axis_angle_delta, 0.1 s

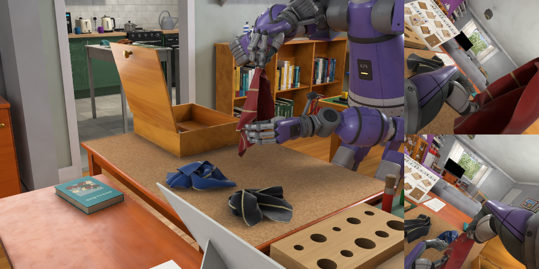R 496 -14 1092, 34 1 -94, 94 0 34, 0, tips 14 42 123, 20 52 126, 4 55 124, -12 48 121. L 538 -5 918, 58 -81 -9, -81 -58 0, 25, tips 15 -27 124, 21 -67 126, 4 -66 125, -12 -68 121. Base. Camera 1264 825 1239, -53 -79 -30, -83 56 -1

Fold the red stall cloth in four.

right position: 0.0 0.0 0.0; thumb: 0.5 2.6 -1.2; index: -0.1 -2.1 -1.0; middle: 0.0 -0.5 -0.3; ring: 0.0 0.0 0.0
left position: -0.3 -0.2 0.0; gripper: 1.7; thumb: 0.0 -0.4 0.0; index: 0.0 0.6 0.0; middle: 0.0 0.4 0.0; ring: 0.0 0.4 0.0
